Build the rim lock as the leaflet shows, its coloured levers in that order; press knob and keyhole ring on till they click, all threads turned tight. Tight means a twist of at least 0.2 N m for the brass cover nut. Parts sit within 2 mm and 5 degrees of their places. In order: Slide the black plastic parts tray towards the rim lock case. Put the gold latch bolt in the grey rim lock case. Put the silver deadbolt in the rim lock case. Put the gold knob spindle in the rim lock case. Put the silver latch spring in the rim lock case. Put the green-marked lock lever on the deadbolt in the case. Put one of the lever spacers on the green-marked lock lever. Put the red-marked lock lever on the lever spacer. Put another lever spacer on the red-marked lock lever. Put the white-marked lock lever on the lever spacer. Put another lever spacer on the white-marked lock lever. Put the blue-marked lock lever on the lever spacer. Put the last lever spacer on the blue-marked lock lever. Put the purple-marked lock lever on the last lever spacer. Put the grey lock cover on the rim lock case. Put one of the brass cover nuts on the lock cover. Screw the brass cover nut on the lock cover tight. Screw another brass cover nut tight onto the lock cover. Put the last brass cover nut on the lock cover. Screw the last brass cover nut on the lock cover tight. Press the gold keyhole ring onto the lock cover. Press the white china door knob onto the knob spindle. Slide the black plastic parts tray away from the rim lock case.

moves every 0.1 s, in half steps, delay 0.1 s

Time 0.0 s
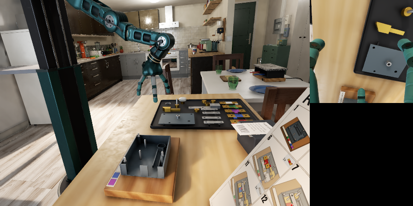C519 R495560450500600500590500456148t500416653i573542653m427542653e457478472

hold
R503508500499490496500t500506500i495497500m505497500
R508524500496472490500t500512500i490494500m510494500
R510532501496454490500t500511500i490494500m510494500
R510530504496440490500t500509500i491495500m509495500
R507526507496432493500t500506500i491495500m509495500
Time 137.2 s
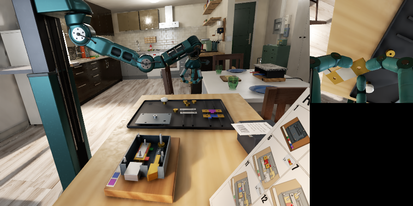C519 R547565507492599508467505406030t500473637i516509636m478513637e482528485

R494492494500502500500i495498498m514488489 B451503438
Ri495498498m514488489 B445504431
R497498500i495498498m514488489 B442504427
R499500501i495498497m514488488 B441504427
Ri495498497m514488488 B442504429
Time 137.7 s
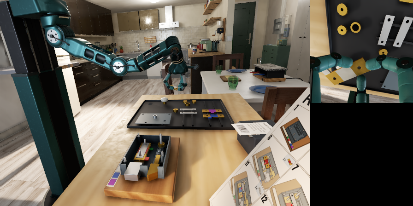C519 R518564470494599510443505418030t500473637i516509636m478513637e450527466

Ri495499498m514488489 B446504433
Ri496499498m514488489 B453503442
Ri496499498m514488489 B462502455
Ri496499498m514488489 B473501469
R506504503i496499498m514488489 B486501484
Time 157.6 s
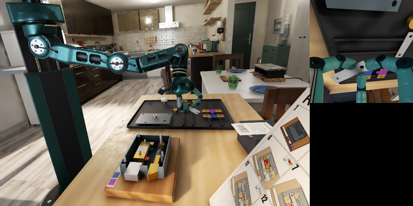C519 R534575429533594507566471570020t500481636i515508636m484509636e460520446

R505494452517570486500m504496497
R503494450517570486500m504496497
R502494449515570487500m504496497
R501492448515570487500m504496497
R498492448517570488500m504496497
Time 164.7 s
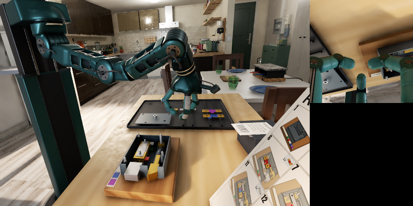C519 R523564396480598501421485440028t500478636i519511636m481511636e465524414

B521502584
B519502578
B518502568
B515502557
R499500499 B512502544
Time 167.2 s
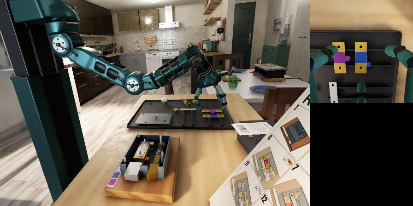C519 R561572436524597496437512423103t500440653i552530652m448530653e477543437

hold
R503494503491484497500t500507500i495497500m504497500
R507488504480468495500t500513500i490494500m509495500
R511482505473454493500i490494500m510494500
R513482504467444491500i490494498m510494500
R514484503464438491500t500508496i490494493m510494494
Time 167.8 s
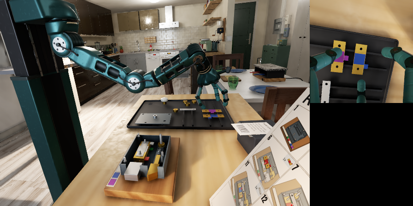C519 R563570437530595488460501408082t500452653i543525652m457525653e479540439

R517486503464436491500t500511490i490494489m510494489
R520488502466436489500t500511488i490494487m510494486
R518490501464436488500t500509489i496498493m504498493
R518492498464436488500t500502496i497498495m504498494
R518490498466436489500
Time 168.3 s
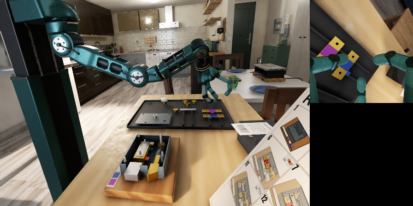C519 R568566437549585481515470406050t500467639i529517638m470517639e482535441

R518492498466436489500t500499500
R518494498466436489500t500502497
R516494498467436491500t500502500i498499499m502499499
R514492497466434492500t500503501i495497498m505497498
R510494496466434492500t500501499i499500500m500500501
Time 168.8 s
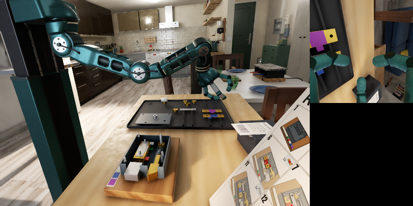C519 R574564436566575491558442443046t500467638i526515636m474515636e484531441

R507496496469436492500i502501501m498501501
R504496496469436492500
R503496497467434493500
R499498496467434496500
R496498496467436496500
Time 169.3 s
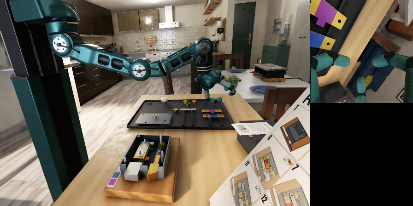C519 R575563436570570511571429503046t500468637i527516637m473516637e485528440

R494500497467436496500
R494502497469434498500
R493502496469434498500
R493502496467434499500
R491506497467432499500
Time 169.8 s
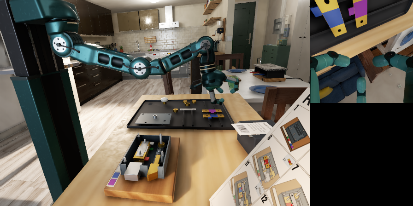C519 R573563435559575530548437561046t500468637i527516637m473516637e485527439

R492506500467432499500
R490510499467434499500
R493510499469434501500
R494512497469432501500
R494514497469432501500
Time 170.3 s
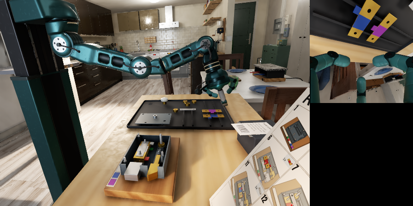C519 R571566435537585537499460592046t500468637i527516637m473516637e486525440

R494516500468434502500
R496516501468434502500
R497518500469432503500
R497522500469432503500
R499524501469434503500
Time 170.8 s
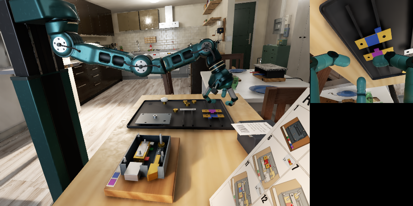C519 R569571434514595527442486581046t500468637i527516637m473516637e486525442

R499528504470436505500
R500526503472440503500
R500522503476448502500
R500520503480458503500
R501516501486468503500
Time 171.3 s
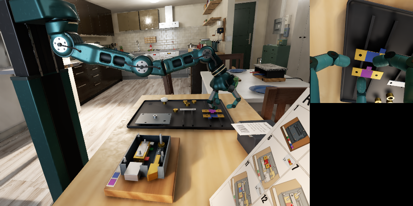C519 R568577434501600505409499541046t500468637i527516637m473516637e486526445

R500508500493482502500
R500502500497494500500
hold
hold
R500518500500502500500
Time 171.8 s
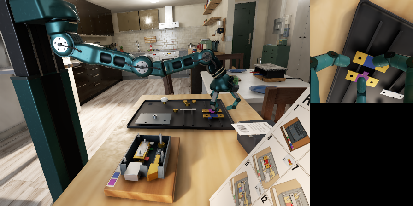C519 R568579434500600500405500530046t500468637i527516637m473516637e486526446

R500536500
R500542500500502500500
R500532500
R500522500
R500514500
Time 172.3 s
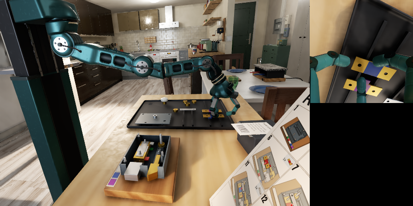C519 R568587434499600500405500531046t500468637i527516637m473516637e486526446

R500506500
hold
hold
Rt500502500i497499500m502499500
Rt500504500i496497500m504498500
hold
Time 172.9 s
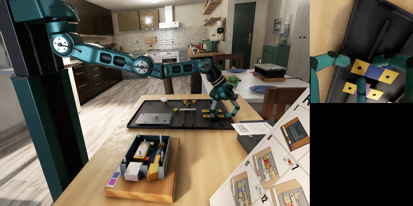C519 R568588435500600500405500531044t500469637i526515637m474515636e486526446

Rt500505500i496497500m504498501
Rt500504500i496497500m504498501
Rt500504500i496497500m504498501
Rt500503500i500500499m499500500
Rt500503500i500500499
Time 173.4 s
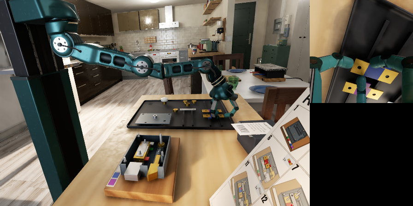C519 R568588435500600500405500531034t500476637i522513638m477513637e486526446

Rt500503500
Rt500499500
Rt500501498i494497497m505497498
R500502500
Rt500502498m506497498
R500494500t500502499i493496497
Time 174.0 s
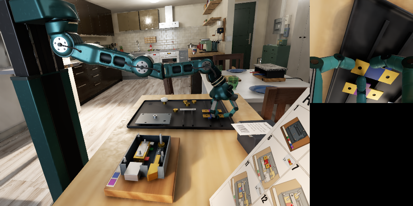C519 R568588435500600500405500531032t500478635i522513636m477513636e486526446

R500488500t500503499i493496496m507496497
R501478499i492495496m508496496
R500468500t500504498i492495495m509495495
R500456500i491495495
R500452500t500505497i490494494m510494494
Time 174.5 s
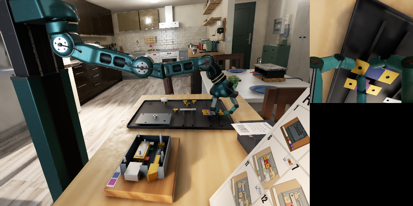C519 R568583434500600500405500531032t500479636i522513636m477513637e486527446

R500466500m511494493
Rt500506497i489494494m512493493
Rt500506496i488493493m512493492
Rt500507496m513492491
R500498500i487493492m514492491
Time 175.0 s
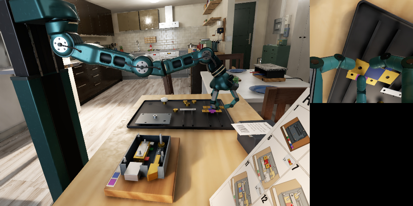C519 R568578434500600500405500531031t500479635i521512636m477513637e486526446

R500492500m515492490
R500484500t500508495i486492491e499486499
R500472500e499474499
R500462500e499466499
R499454499e500464500
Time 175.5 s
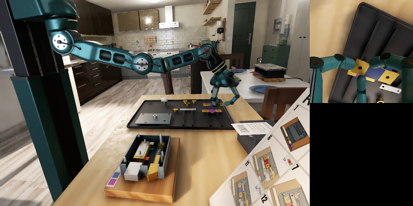C519 R568572434500600500405500531031t500479635i521512636m477513637e486522446

R500456500e500464500
R500464500e500466500
R500470500e497466500
R500464500e499464499
R500466500e499466499
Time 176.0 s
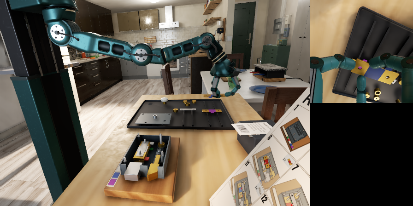C519 R568562434500600500405500531031t500479635i521512636m477513637e486512446

R500468500e497468500
R500468500e497466500
R500464500e499466499
R500466500e499468499
R500468500e497468500
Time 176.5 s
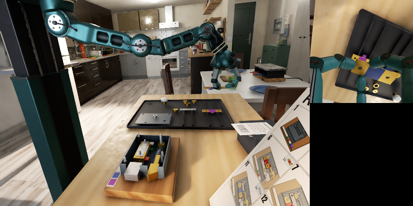C519 R568553434500600500405500531031t500479635i521512636m477513637e486504446

R500466500i486493492m515491489e497466500
R499468501e497468500
R499466501e499466499
R500464500e499464499
R500466500e499466499
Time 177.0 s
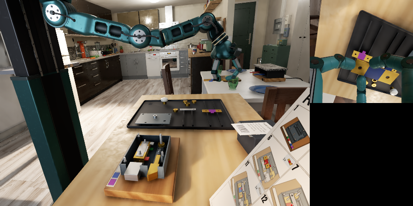C519 R568544435500600500405500531031t500479635i521512636m477513637e486494446

R499468499e499468499
R500468500e499466499
R500466500e499466499
R500464500e500466500
R500466500e499468499
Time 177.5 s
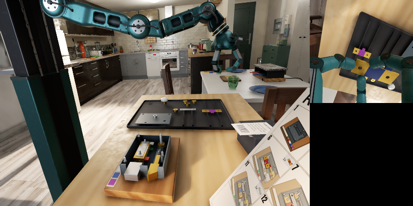C519 R568535434500600500405500531031t500479635i521512636m477513637e486486446

R500470500e499468499
R500470500e499468499
R500468500e499468499
R500468500e499468499
R500472500e497470500
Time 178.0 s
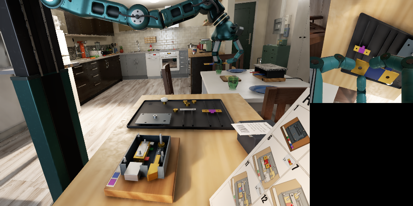C519 R568527434500600500405500531031t500479635i521512636m477513637e486477446

R499482499e497474500
Re497484500
R500500500
Rt500507496i486493492m516491488
hold
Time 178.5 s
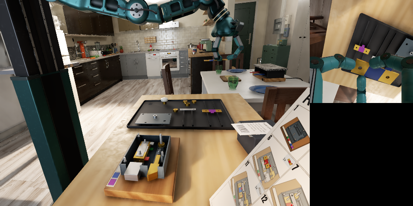C519 R568525434500600500405500531031t500479636i521512636m477513637e486474446

Ri486493492
R499498499501506499500i486493492
R494500492504522499500i486494492
R491506483507538498500i486494492
R490510476507554498500i486494492
R485512469508566497500i486494493
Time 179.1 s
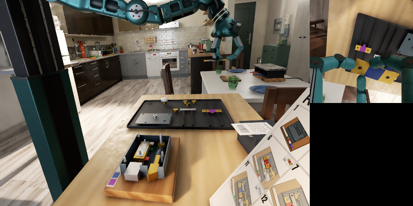C519 R567526432501600504413499549031t500479636i521512636m477513637e486475445

R482512466508570497500i486494493
R480514464508572497500i486494493
R480516464507572496500i486494492
R475518462508572494500i486494492
R472520459508574494500i486494492
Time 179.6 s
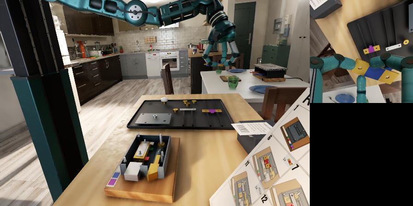C519 R562530423509599508461496592031t500479636i521512637m477513637e485477442

R472522457508574494500i486494492
R472522457510574496500i486494492
R471522455510574496500i486494492
R468522455508572494500i486494492m516491487
R465524455507572493500i486494492
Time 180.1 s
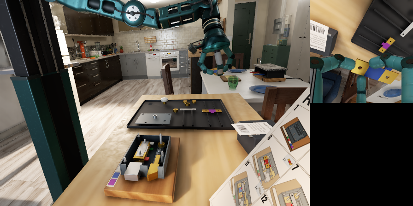C519 R555536411520598506528488595031t500479636i521512636m477513637e483477436

R465526455508574494500i486494492
R465524453508574494500i486494492m516491488
R464524454508572494500i486494492
R461526454508572494500i486494492
R461526454507574493500i486494492
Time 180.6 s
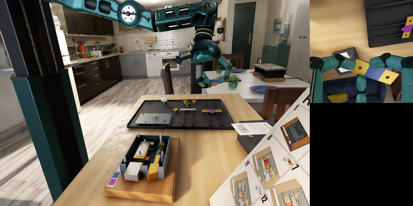C519 R546543399528596497580479556031t500479636i522512637m477513636e481478429

R460526455507574493500i486494492
R458526457507572496500i486494492
R457526458507572496500i486494492
R457524458508574494500i486494492
R455524460510574496500i486494492
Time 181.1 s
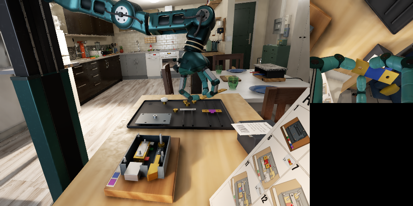C519 R535551387526595484596472492031t500479636i522512637m477513636e476481420

R454522461508572497500i486494492
R454522464508572497500i486494492
R451522467510574498500i486494492
R449522470511574503500i486494492
R446522473513572504500i486494492
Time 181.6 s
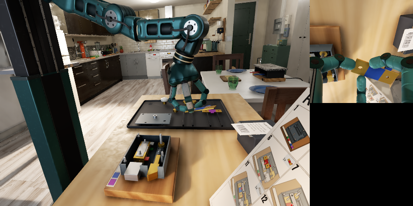C519 R522557377515596478568474431031t500479636i522512637m477513636e470483411

R444520474514572503500i486494492
R440522478516572504500i486494492
R436524483517572505500i486494492
R429530490517570505500i485494492
R424534496516566504500i485494492
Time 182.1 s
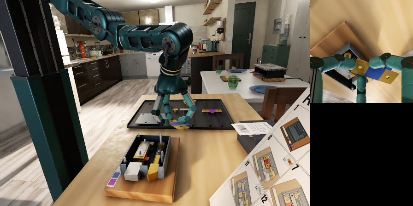C519 R506563372498599488510488401031t500479636i522512637m477513636e459492404

R424540504516554501500i485494492
R429540510513542498500i485495492
R442536511507526496500t500506497i485495492m516491487
R456528511503516497500i485495492
R477514506i485495492
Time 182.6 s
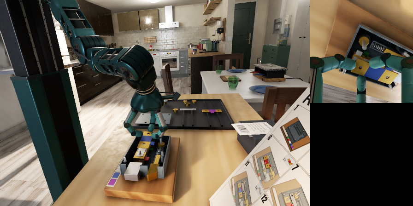C519 R488573373496600500471499404031t500480636i522512637m477513636e442509407

R494504503i485495492m516491488
Ri485495492
R500500500500500500500i485495492
R500500500i485495492
R500500500503500500500i485495492
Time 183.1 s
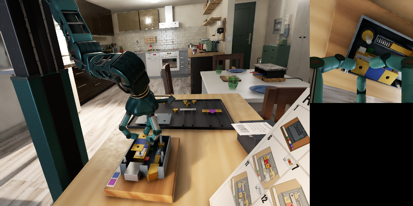C519 R486574374496600500469499405031t500480636i522512637m477513636e441509408

R503500500514496500500i485495492
R503500500521494501500i485495492
Ri485495492
R501502499i485495492
R500504500500500500500i485495492
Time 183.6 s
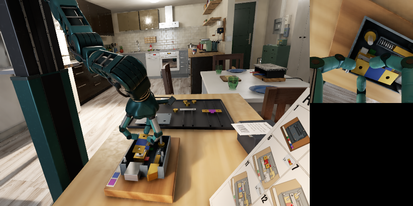C519 R487575374495599511472509405031t500480636i522512637m477513636e445503402

R499504501i485495492
R499506501i485495492
R500508500i485495492
R501510499i485495492
R500510500t500504498i490497495m511494493
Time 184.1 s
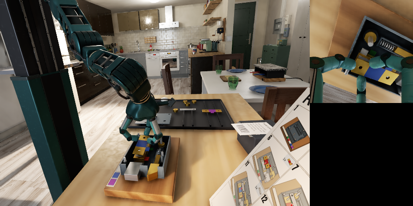C519 R487576374495599511472509405031t500480636i522512637m477513636e445501401

Rt500501499i497499499m503498498
R500500500t500499500i501500500m499500500
Rt500498500i501501500m499501500
Rt500497500i502501500m498501500
Rt500497500i503501500m497502500
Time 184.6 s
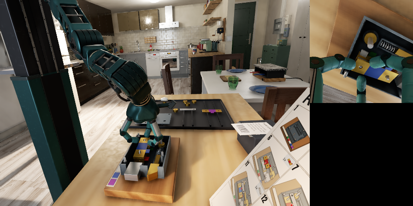C519 R487577374495599511472509405033t500478636i523513637m477513636e446501401

Rt500493500i505503499m495503501
Rt500493500m497502500
Ri502501499m499500500
hold
R500496500i499500500
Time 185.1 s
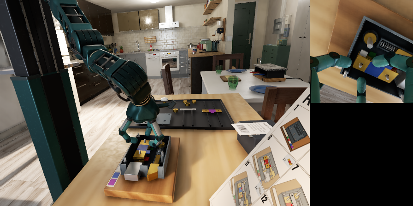C519 R487577374495599511472509405045t500470636i527516636m473516636e446501401

R500484500500504500500
R500468500500516500500
R500448500500538500500
R497442500500548500500
R497464503501532499500
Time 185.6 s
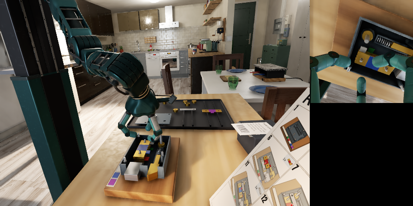C519 R487569374497599511454509411044t500470636i527515636m473515636e440509406

hold
R501500499501502501500
hold
hold
R527494495494488497500
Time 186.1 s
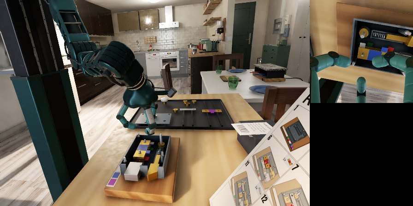C519 R487566374498599512446509416044t500470636i527515636m473515636e439509406

R556488491487474496500t500503500i497498499m503498499
R575490494481456493500t500501500i498499500m501499500
R578498503480442492500t500503500i497498499m503498499
R572500514481432490500t500500501i500500501m500500501
R563498522483428492500
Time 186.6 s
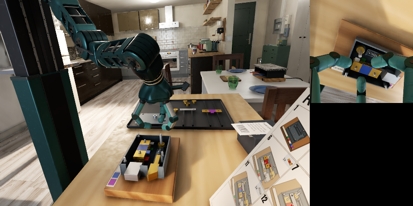C519 R503565373502600499480499402039t500472636i524514636m475514636e454497404

R553498526484428493500
R549498530486428492500t500499500
R543500536489428492500
R540502539489426495500
R539502540489426495500
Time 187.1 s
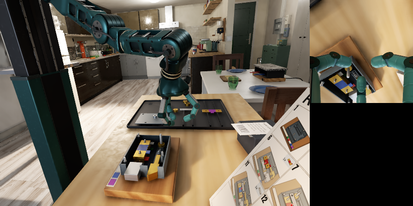C519 R516565381513599491544486412041t500471637i525514637m475514637e466489410

R535504545490426496500
R532504548490426496500
R532504550490426496500
R531506552491426497500
R529506553492426500500
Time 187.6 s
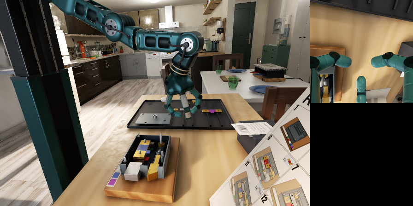C519 R526566393523597494589476462041t500471637i525514637m475514637e472489420

R528506555492426500500
R526508556493426499500
R524508556493426499500
R524506556490426499500
R521508559490426499500
